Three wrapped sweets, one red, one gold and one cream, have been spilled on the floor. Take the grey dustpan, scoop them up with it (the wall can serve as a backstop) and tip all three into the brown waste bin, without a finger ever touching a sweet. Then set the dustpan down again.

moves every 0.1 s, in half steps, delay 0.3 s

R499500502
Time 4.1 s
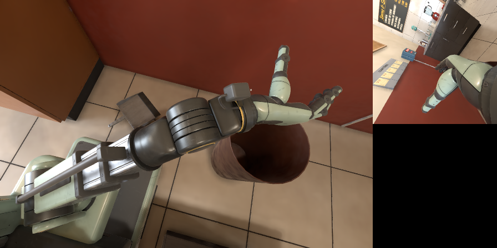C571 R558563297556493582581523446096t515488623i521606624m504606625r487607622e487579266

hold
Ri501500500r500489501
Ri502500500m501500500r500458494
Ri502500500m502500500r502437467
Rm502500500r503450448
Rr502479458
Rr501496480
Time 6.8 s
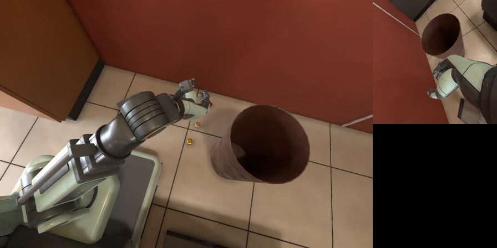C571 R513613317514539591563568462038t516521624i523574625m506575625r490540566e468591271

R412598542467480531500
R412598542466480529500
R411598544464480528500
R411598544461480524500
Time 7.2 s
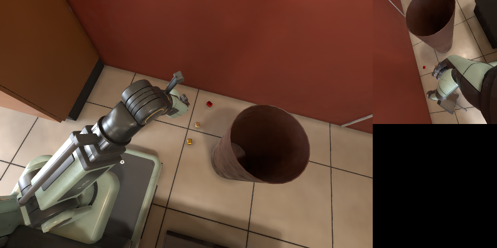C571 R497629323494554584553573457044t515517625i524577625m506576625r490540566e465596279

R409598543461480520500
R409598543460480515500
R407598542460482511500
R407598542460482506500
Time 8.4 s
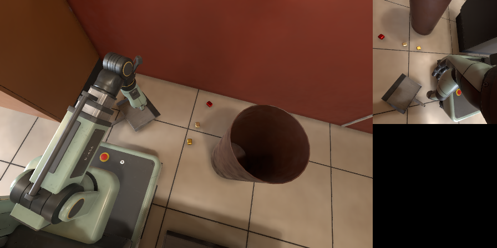C571 R451680342466589531558546432044t515517625i524577625m506576625r490540566e442625318

R401600537490490478500
R401600535494494478500
R401600535501498478500
R401600535505500478500
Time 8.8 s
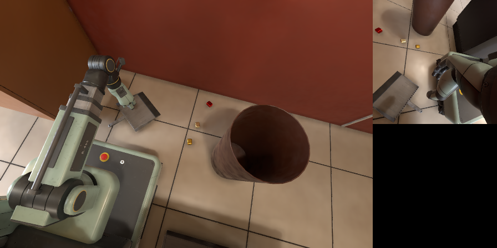C571 R435696348475595518567531432044t515517625i524577625m506576625r490540566e425638329

R401600535511504481500
R400600532515510485500
R408594529520516489500
R418586527522520494500
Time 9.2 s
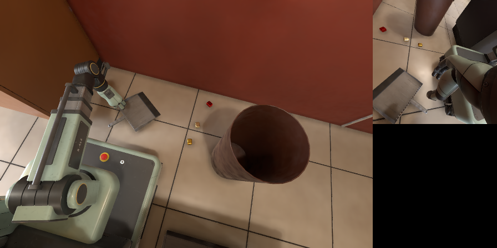C571 R420713353487598518571521433044t515517625i524577625m506576625r490540566e407653335

R436568522519518497500
R453548517515516500500
R472528509
hold
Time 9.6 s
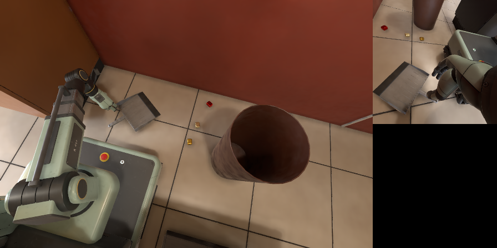C571 R405728359496596529567524430044t515517625i524577625m506576625r490540566e392666337

hold
hold
hold
hold
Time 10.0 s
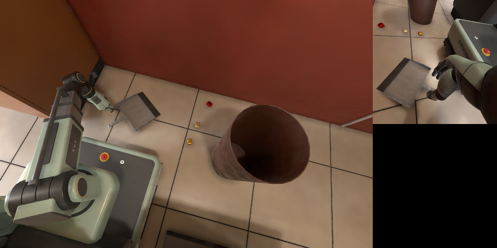C571 R401733361498594534563527427044t515517625i524577625m506576625r490540566e387672338

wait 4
R502508501e500510500
R502522501e500524500
R502542501e500544500
R500558500e500558500
R500572500e500570500
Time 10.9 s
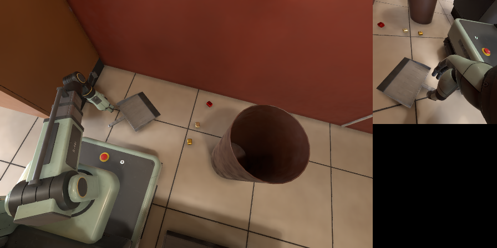C571 R401734361498594534563528427044t515517625i524577625m506576625r490540566e387672338

R500564500e500564500
R500560500e500560500
R500554500e500556500
R500556500e498558499
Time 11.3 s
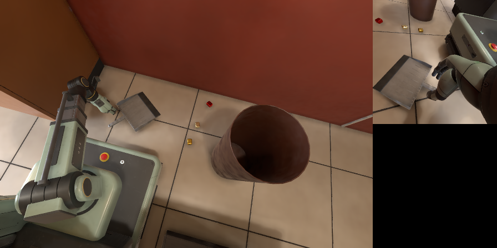C571 R401744361498594534563528427044t515517625i524577625m506576625r490540566e387680338

R500556500e500558500
R500552500e500554500
R500540500e501544498
hold
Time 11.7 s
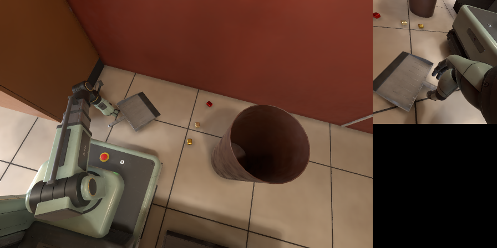C571 R401753361498594534563528427044t515517625i524577625m506576625r490540566e387690338

hold
hold
hold
R502522496499498506500
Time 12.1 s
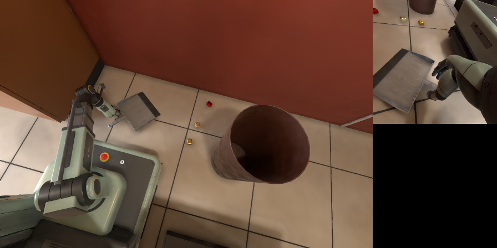C571 R401759361498594534563528427044t515517625i524577625m506576625r490540566e387697338

R504546491496496514500
R507578484493494525500
R508602482491492531500
R508616482490492533500
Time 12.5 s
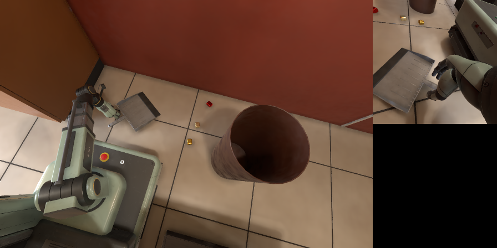C571 R401761360496594534563528428044t515517625i524577625m506576625r490540566e387698338

R504618486492492527500
R498604495494494519500
R495588502
R494564504
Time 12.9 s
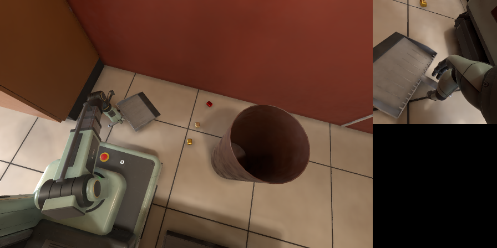C571 R401777358480594529561535429044t515517625i524577625m506576625r490540566e394708338

R496544505
R497522503
hold
hold
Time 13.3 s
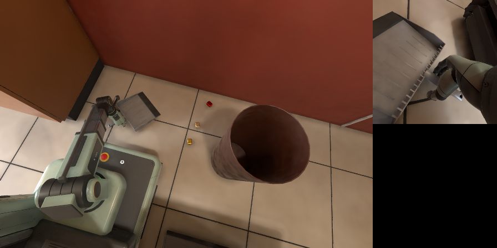C571 R400791357473593526560537429044t515517625i524577625m506576625r490540566e397721339

Rt500503500i500498500m500498500
Rt500506500i500495500m500495500
Rt500506500
Rt500505500i500495500m500495500
Rt500505500i500495500m500495500
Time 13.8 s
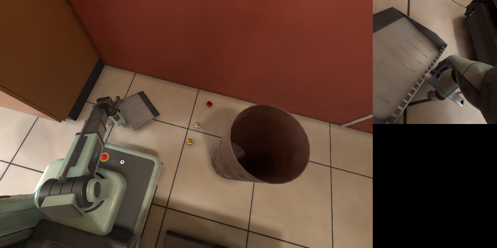C571 R400793358473593526560537429042t515519625i524576625m506575625r490540565e397723340

R500500500t500499500i500495500m500495500
Rt500499500i500495500m500495500
Ri500495500m500495500
Ri500495500m500495500
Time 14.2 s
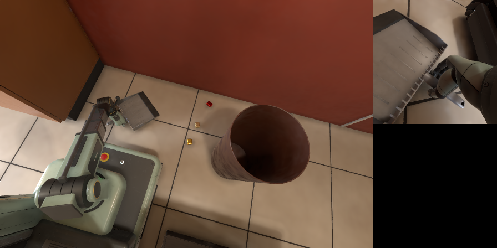C571 R400793358473593526560537429030t515523625i524569625m506568625r490540566e397723340

Ri500495500m500495500
Ri500495500m500495500
Ri500495500m500495500
Ri500495500m500495500
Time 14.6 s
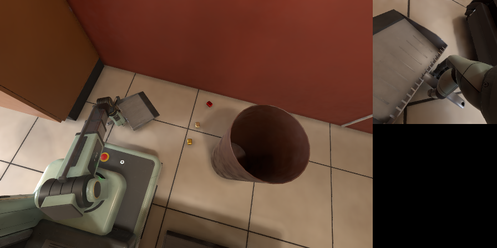C571 R400793358473593526560537429025t515522625i524563625m506562625r490540566e397723340

Ri500495500m500495500
Ri500495500m500495500
Rt500504500i500496500m500498500
Rt500512498i499497498m500498498r500500499
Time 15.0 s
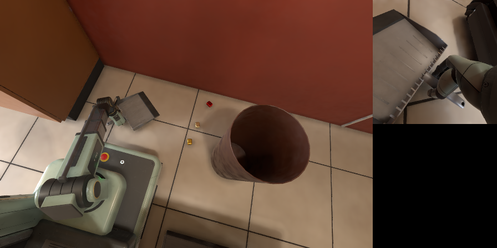C571 R400793358473593526560537429019t515522625i524556626m506556626r490540566e397723340

Rt501522494i498493496m500494495r500500497
Rt503531489i497490494m499489493r500500497
Rt503530489i498491496r500500497
Rt501525491i498490496m499494497r500500497
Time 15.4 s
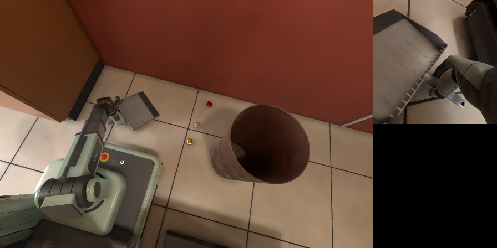C571 R400793358473593526560537429011t515525624i523551624m506551624r490541565e397723340

Rt500522492i498488495r500501498
Rt499520493i497485493m500499500r500501498
Rt499520492r500501498
Rr500501498
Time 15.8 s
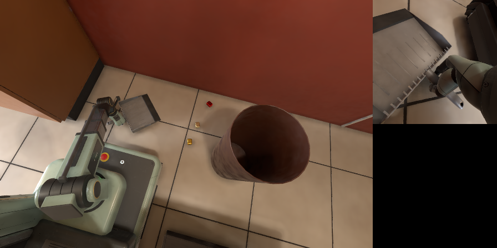C571 R400793358473593526560537429000t518534622i523552624m505541618r490542560e397723340

Rt502521492i499483492m500496498r500500498
hold
R511492496500496500500
R529478489501488498500t500521492i496485493r500499499
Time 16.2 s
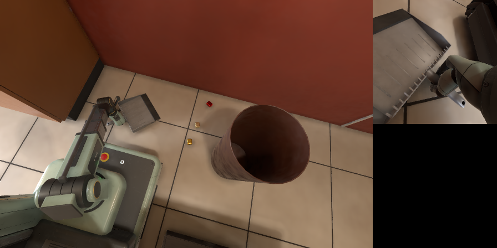C571 R400793358473593526560537429000t515536622i519551624m505542619r490544557e397723340

R558462478503478499500
R584450467503470497500
R607442460503468497500i494486494
R621442455503468497500
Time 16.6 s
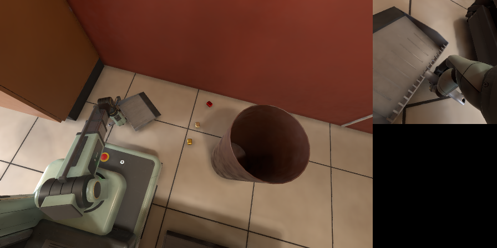C571 R402792357472593525562537431000t517535622i525549623m505540619r490544555e398723339

R628446452503470497500
R630452453503472499500i495483492
R633456452502476496500
R634462450501478498500
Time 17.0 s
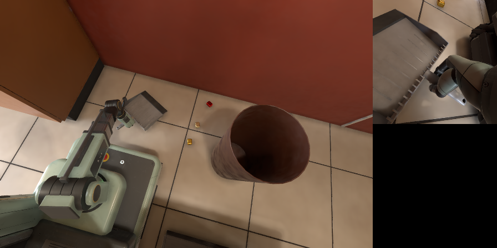C571 R419783350468592521573539444000t517535622i523551625m505540619r490543555e410715331

R634466450502480496500
R635470448503480497500
R634474445502480496500
R634478443502480496500
